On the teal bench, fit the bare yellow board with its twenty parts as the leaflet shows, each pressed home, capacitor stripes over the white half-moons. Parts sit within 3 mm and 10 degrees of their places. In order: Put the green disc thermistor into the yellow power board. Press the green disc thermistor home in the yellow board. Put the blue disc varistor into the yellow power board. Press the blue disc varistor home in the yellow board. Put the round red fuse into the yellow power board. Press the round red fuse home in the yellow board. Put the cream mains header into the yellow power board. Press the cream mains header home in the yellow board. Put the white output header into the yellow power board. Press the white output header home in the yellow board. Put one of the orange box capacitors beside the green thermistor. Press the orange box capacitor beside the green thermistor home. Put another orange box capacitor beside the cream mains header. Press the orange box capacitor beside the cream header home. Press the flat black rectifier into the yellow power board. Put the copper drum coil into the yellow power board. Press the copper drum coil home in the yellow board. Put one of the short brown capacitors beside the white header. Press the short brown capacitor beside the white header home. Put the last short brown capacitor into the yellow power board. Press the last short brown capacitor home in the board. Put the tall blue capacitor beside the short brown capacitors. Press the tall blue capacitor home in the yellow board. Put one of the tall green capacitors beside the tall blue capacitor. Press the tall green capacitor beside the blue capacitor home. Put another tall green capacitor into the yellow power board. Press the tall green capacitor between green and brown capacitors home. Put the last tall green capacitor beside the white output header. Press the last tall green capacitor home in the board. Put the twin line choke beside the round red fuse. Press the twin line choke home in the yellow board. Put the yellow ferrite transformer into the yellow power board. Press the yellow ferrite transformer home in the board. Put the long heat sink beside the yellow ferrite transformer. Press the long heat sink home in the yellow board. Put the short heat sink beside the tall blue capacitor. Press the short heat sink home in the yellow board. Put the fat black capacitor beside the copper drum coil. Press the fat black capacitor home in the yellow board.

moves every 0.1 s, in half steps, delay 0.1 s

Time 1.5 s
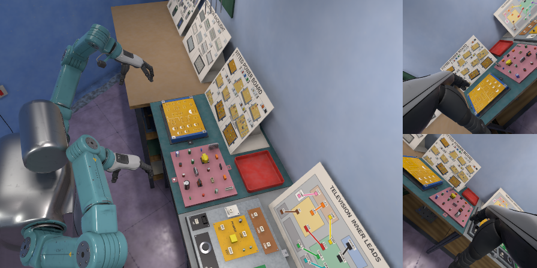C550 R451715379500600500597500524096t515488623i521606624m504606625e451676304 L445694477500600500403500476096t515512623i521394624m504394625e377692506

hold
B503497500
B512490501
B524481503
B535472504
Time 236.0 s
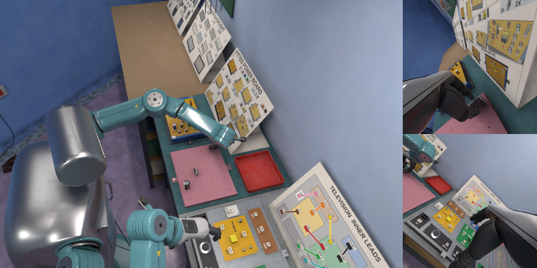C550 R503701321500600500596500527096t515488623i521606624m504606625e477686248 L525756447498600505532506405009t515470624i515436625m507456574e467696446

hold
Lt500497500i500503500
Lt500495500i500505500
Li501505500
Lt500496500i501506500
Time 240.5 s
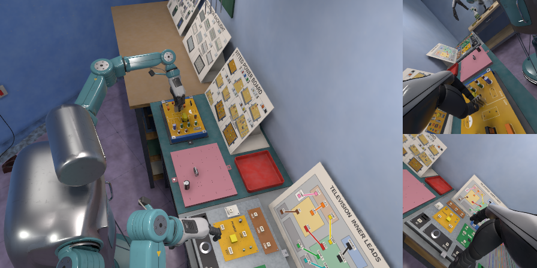C550 R503701321500600500596500527096t515488623i521606624m504606625e477686248 L484745495503600494453507588000t515464624i516443625m507456563e408699494

L489534511501522503500
L494526504
L500516500
L500510500
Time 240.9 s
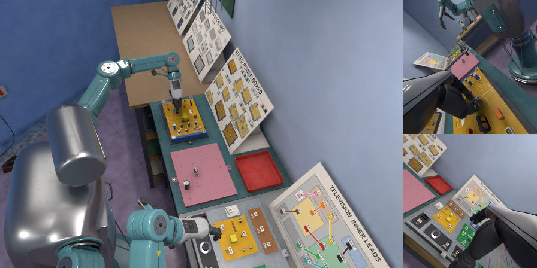C550 R503701321500600500596500527096t515488623i521606624m504606625e477686248 L482751498502600494466506594000t515464624i516443625m507456563e414701493

L500506500
L498504504
L498504506
L498504506
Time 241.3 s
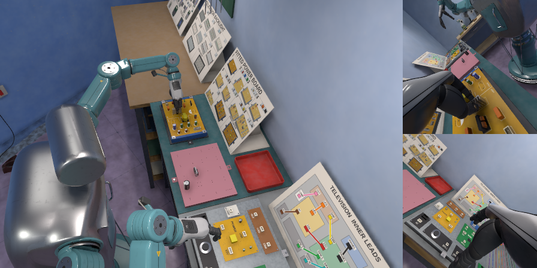C550 R503701321500600500596500527096t515488623i521606624m504606625e477686248 L482752498502600494465506594000t515464624i516443625m507456563e414701493

L499504502
L502504496
L501504492
L502504490
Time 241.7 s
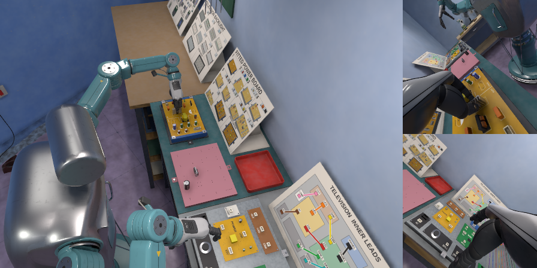C550 R503701321500600500596500527096t515488623i521606624m504606625e477686248 L482752498502600494465506594000t515464624i516444625m507456563e414701493

hold
L499506502
L498506506
hold
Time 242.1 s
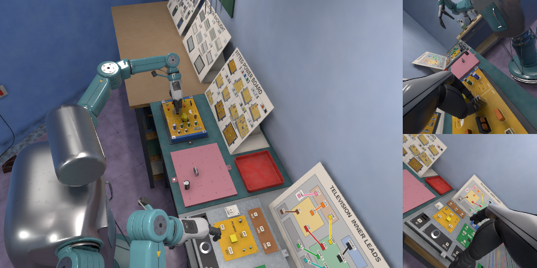C550 R503701321500600500596500527096t515488623i521606624m504606625e477686248 L482752497502600494465506594000t515464624i516444625m507456563e414701493

L499506502
hold
hold
L501504498
L502502496t503488496m500499500
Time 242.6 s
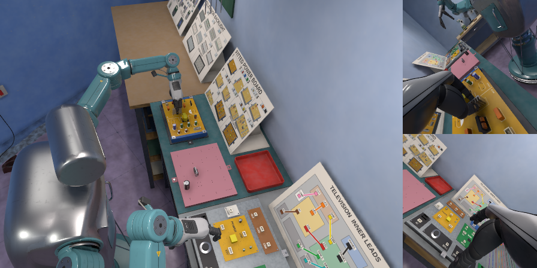C550 R503701321500600500596500527096t515488623i521606624m504606625e477686248 L482752497502600494465506594000t515464624i516444625m507456563e414702493

L502502496
L502504496
L500504500
L498504506
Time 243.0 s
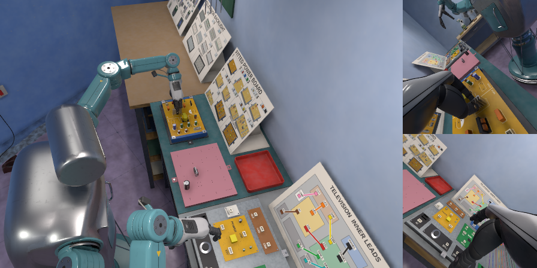C550 R503701321500600500596500527096t515488623i521606624m504606625e477686248 L482752497502600494465506594000t515464624i516444625m507455563e414701493

L496504509
L496504509
L498504504
L502504496
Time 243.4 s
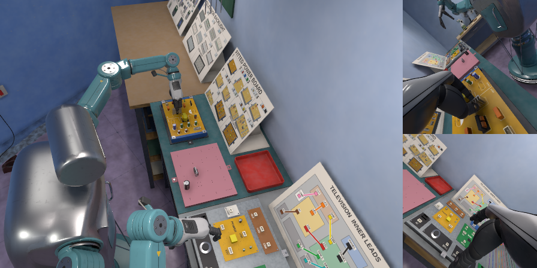C550 R503701321500600500596500527096t515488623i521606624m504606625e477686248 L482752498502600494465506594000t516464624i516443625m507455563e414702493

hold
hold
hold
L500500500
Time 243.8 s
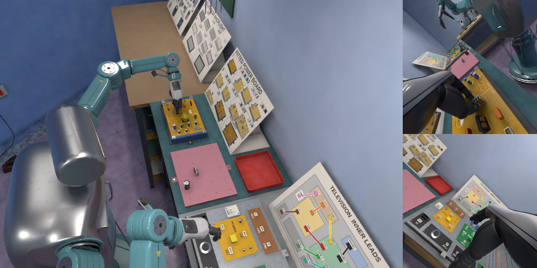C550 R503701321500600500596500527096t515488623i521606624m504606625e477686248 L482752497502600494465506594000t516464624i516444625m507455563e414702493

L500496500
L502496501
hold
L502502501
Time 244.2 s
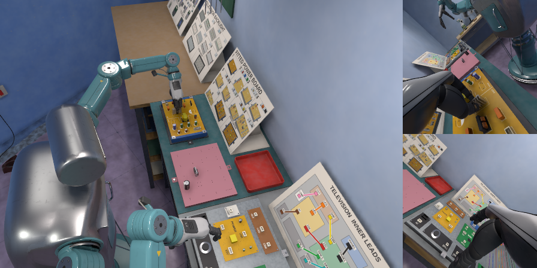C550 R503701321500600500596500527096t515488623i521606624m504606625e477686248 L482751498501600494465506594000t516464624i516444625m507455563e414702493

L500506500
L499504502
L498504504t500488496
L498504506
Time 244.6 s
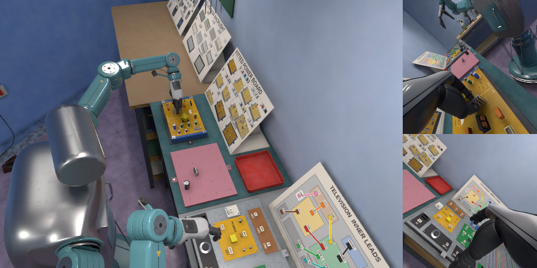C550 R503701321500600500596500527096t515488623i521606624m504606625e477686248 L482752498502600494465506594000t516464624i516444625m507455563e415702493

hold
L500502500
L502502494e498494499
L504502491e498492499
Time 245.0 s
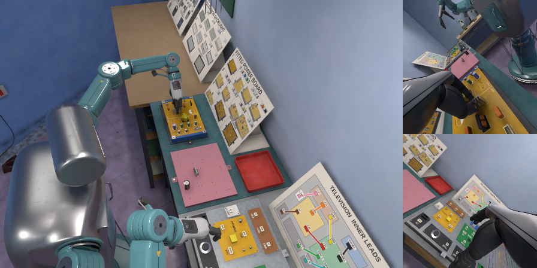C550 R503701321500600500596500527096t515488623i521606624m504606625e477686248 L482752498502600494465506594000t516464624i516444625m507455563e415702493

L502504490
L501504498
L498506506
hold
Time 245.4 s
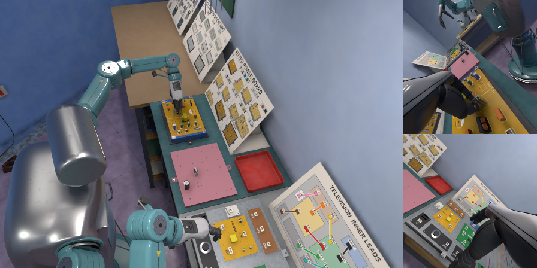C550 R503701321500600500596500527096t515488623i521606624m504606625e477686248 L482752497502600494465506594000t515464624i516444625m507455563e414701493

hold
hold
L499500502
L499496502
L498496499
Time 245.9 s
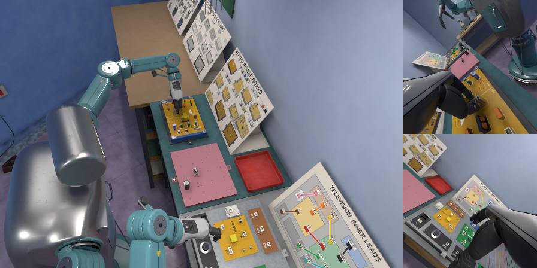C550 R503701321500600500596500527096t515488623i521606624m504606625e477686248 L482752497501600494465506594000t515464624i516443625m507455563e415701493

L496498498
L496502498
L501506498
hold
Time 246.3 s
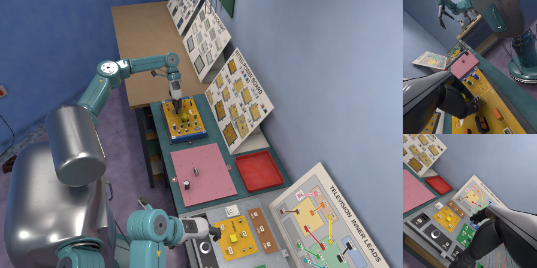C550 R503701321500600500596500527096t515488623i521606624m504606625e477686248 L481752497502600494465506594000t515464624i516443625m507455563e414701493

L502502496
L502504494
L502504494
L500504500
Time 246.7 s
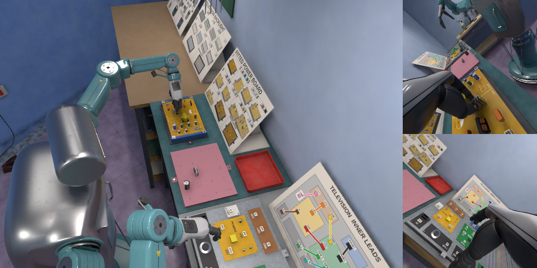C550 R503701321500600500596500527096t515488623i521606624m504606625e477686248 L482752497502600494465506594000t515464624i516444625m507455563e414701493

L498504506500502500500
L496504509
L496504509
L498504504
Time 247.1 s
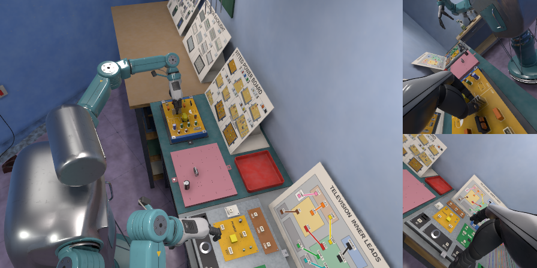C550 R503701321500600500596500527096t515488623i521606624m504606625e477686248 L481752498502600494466506594000t515464624i516443625m507455563e414701493

L502504496
hold
hold
hold
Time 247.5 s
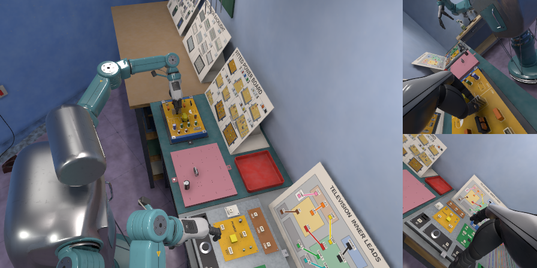C550 R503701321500600500596500527096t515488623i521606624m504606625e477686248 L481752497502600494466506594000t515464624i516444625m507455563e414701493

L500500500
L502496501
L504496502
L504498502
L501502503
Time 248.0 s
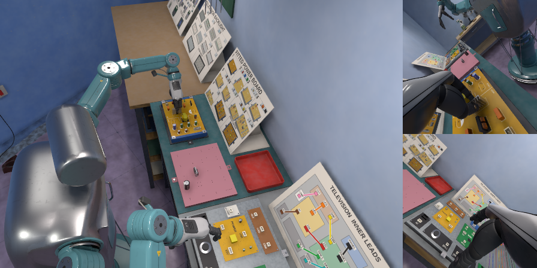C550 R503701321500600500596500527096t515488623i521606624m504606625e477686248 L482751497502600494466506594000t515464624i516443625m507455563e414701493

L501506503
L501504503
L498502504
L498504506
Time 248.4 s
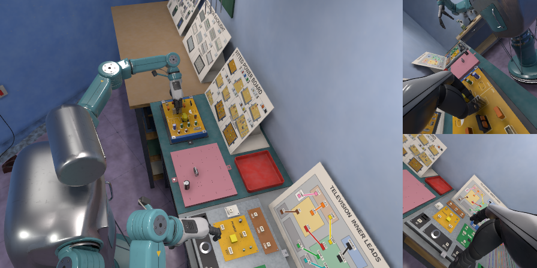C550 R503701321500600500596500527096t515488623i521606624m504606625e477686248 L482752498502600494466506594000t515464624i516443625m507455563e415701492

hold
L500502500
L502502494
L504502491
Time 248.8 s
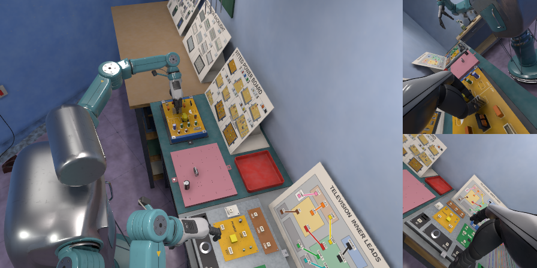C550 R503701321500600500596500527096t515488623i521606624m504606625e477686248 L482752498502600494466506594000t515464624i516443625m507455563e415701492

L502504490
L501504498
L498506506
hold
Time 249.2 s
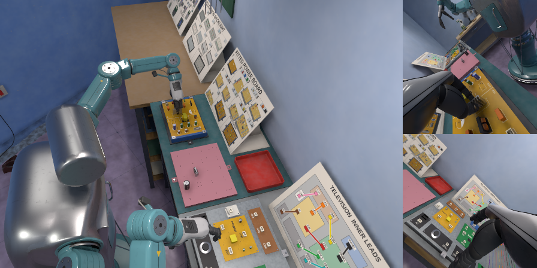C550 R503701321500600500596500527096t515488623i521606624m504606625e477686248 L482752497502600494466506594000t515464624i516443625m507455563e415701493

hold
hold
L499500502
L499496502
L499496502
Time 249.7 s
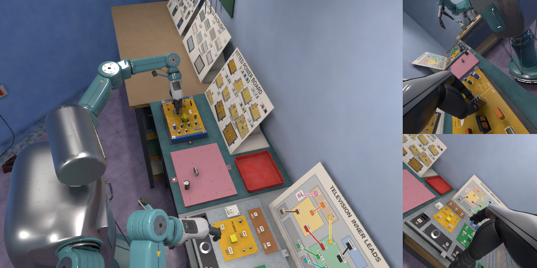C550 R503701321500600500596500527096t515488623i521606624m504606625e477686248 L482752497502600494466506594000t515464624i516443625m507455563e415701493

L497498501
L497502501
L498506499
L501506498
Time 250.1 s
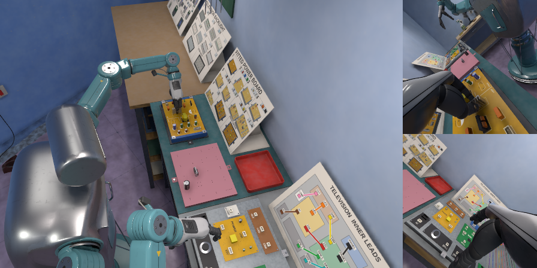C550 R503701321500600500596500527096t515488623i521606624m504606625e477686248 L482752498502600494466506594000t515464624i516443625m507455563e414701493

L502504496
L502504494
hold
L500504500
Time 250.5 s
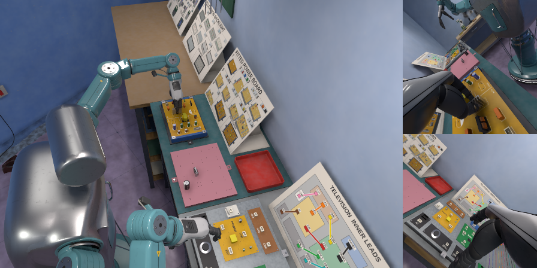C550 R503701321500600500596500527096t515488623i521606624m504606625e477686248 L482752497502600494466506594000t515464624i516444625m507455563e414701493

L498504506
L496504509
L496504509
L498504504
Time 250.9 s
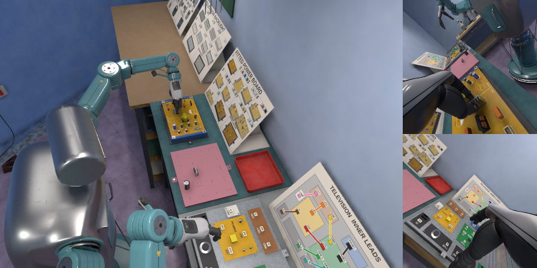C550 R503701321500600500596500527096t515488623i521606624m504606625e477686248 L481752498502600494466506594000t515464624i516443625m507455563e415702493

L502504496
L502504494
hold
hold
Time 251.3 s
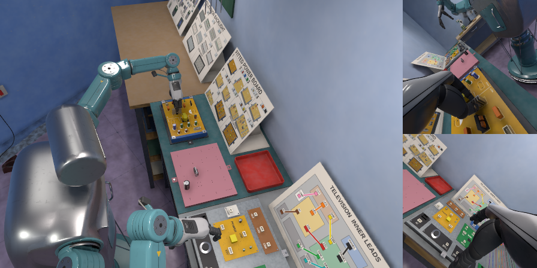C550 R503701321500600500596500527096t515488623i521606624m504606625e477686248 L482753498502600494466506594000t515464624i516443625m507455563e414702493

Lt501490497i501508497
Lt500497499i500503499
L500502500t500501500i500499500
Lt500502500i500499500
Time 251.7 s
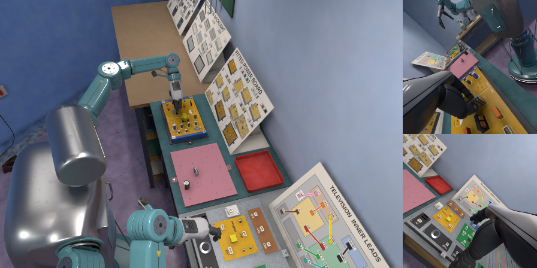C550 R503701321500600500596500527096t515488623i521606624m504606625e477686248 L482753498502600494466506594000t515464624i516443625m507455563e414702493

Lt500502500i500498500
Lt500502500i500498500
hold
Lm500500502
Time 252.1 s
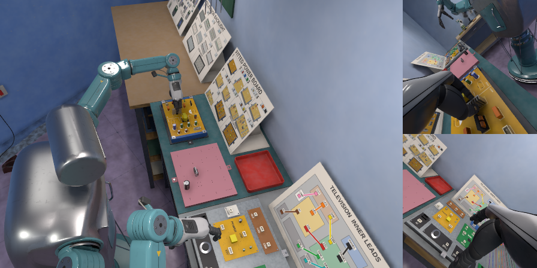C550 R503701321500600500596500527096t515488623i521606624m504606625e477686248 L482753498502600494466506594004t515467624i516441625m507455563e414702493

L500498500i499498500m500499504
L500482500m500501506
L500470500t500498500i500503500m499502510e501482498
L503476497502506501500t501496500i501505500
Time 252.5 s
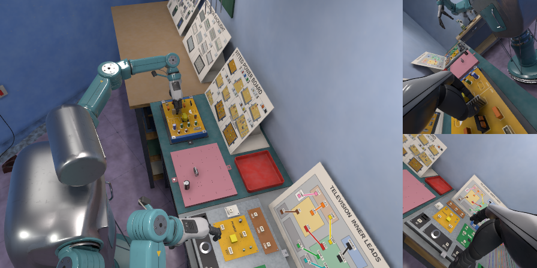C550 R503701321500600500596500527096t515488623i521606624m504606625e477686248 L482752498501600494466506594006t515467624i515438625m507455567e414702493

L504490495504514500500
L503500497502512501500t500496500i500505500
L501502498t500496500i500505500
L500508500i501505500
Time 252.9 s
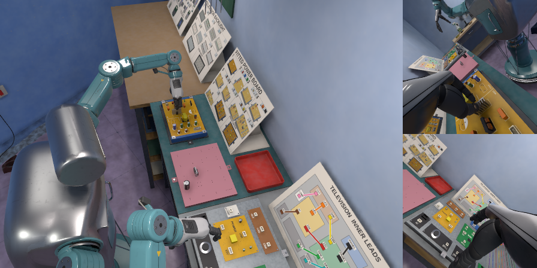C550 R503701321500600500596500527096t515488623i521606624m504606625e477685248 L482748497501600496472504596000t515464624i516444626m506457575e417699492

L500514500t500496500i501504499
L500516500t500496500
L500518500t500496500i500502500
L500522500t500498499i500504499m500500499
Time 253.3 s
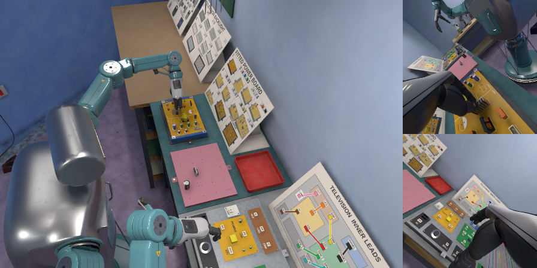C550 R503701321500600500596500527096t515488623i521606624m504606625e477685248 L482749497501600496473505596000t515460624i517448625m506457575e417700492

L500526500t501494497i501509497m500500497
L500526500t501490496i502513495
Li502512496m500500497
Lm500500497
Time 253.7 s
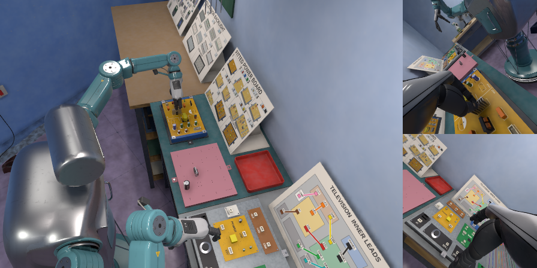C550 R503701320500600500596500527096t515488623i521606624m504606625e477685248 L482750497502600496472504596000t515460624i517449625m506457572e417700492

Lm500500497
Lm500500497
L500518500t501489497m500500497
L500506500m500500497
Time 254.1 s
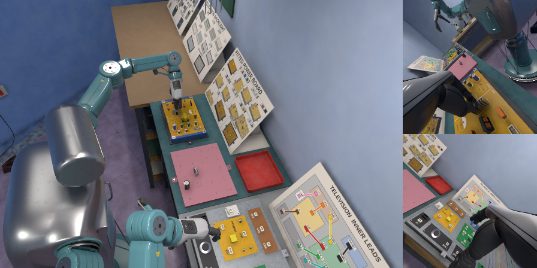C550 R503701320500600500596500527096t515488623i521606624m504606625e477686248 L482750497502600496472504596000t515460624i517451625m506457569e417700492

L502494494t501491498i501507498m500500499
L506480485t501503500i499492502m500500503
L511474461t500516500i498481501m500500506
L518480430t501519500i499480500m500500506
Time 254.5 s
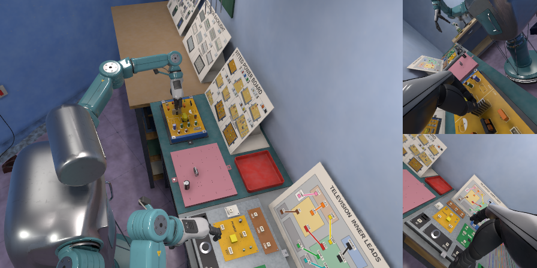C550 R503701321500600500596500527096t515488623i521606624m504606625e477686248 L483748496501600496473504596000t515461624i517450625m506457567e416700492

L527492403t500517500i499481499m500500505e489486500
L534496384500498500500
L536498374500498500500
L535500372
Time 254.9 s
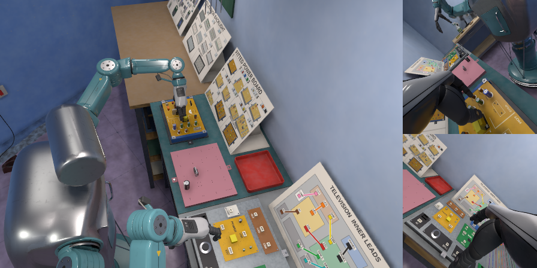C550 R503701321500600500596500527096t515488623i521606624m504606625e477686248 L488745477501600496472504596023t515480624i515427626m506457574e415697492

L535502372e533484488
L535502372500498500500e544480481
L535500372e553480476
L535500372e562480469
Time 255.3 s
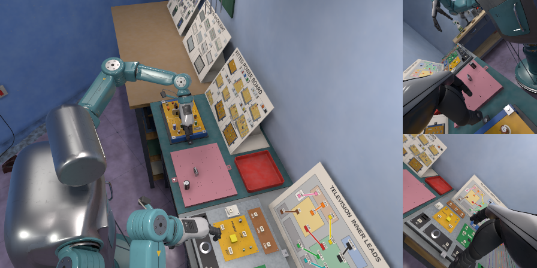C550 R503701321500600500596500527096t515488623i521606624m504606625e477686248 L496746451500600497471503596025t515481624i515425626m506457574e422694489

L535500376e563474463
L534502384
L527506403
L519516428
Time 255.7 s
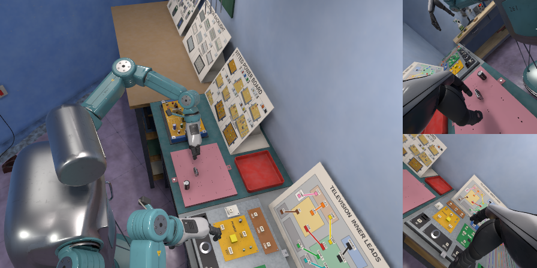C550 R503701321500600500596500527096t515488623i521606624m504606625e477685248 L503745425500600497471503596025t515481624i515425626m506457574e436689482

L514516456
hold
L502502496500498500500
hold
